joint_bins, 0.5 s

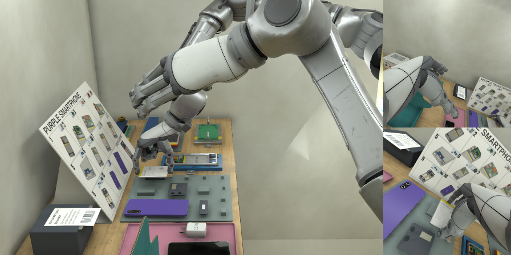R joints 102 47 -124 89 -120 35 -88, 701 -204 63, 2 0 -100, 100 -6 2, 52, tips 11 4 134, 17 96 136, 7 49 68, -11 46 60. L joints 43 64 -4 131 65 -84 104, 612 266 441, 33 -71 -62, -89 -45 5, 104, tips 9 10 133, 25 -112 135, 7 -113 135, -11 -113 131. Torso joints 721. Base. Camera 580 985 653, 1 -93 -36, -100 1 -4

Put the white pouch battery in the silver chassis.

123 181 129 177 88 135 134 91 128 128 128 128 128 128 128 128 128 128 128 128 128 128 128 128 128 128 128 255 128 128 128 128 128 128 128 128 128 128 128 128 128 128 128 128
